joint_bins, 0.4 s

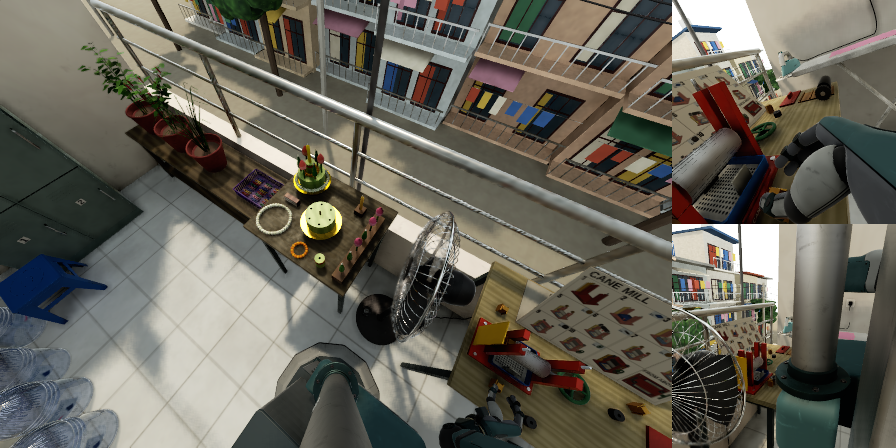R joints -49 76 116 -79 73, 378 419 54, 1 89 -46, 100 -2 -1, 33, tips 15 23 124, 21 71 125, 4 72 125. Torso joints 753. Base. Head 125 61. Camera -98 227 895, -28 40 -87, 82 57 0

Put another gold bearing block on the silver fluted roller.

125 141 110 133 128 88 128 128 128 129 128 128 128 128 128 128 128 128 128 128 128
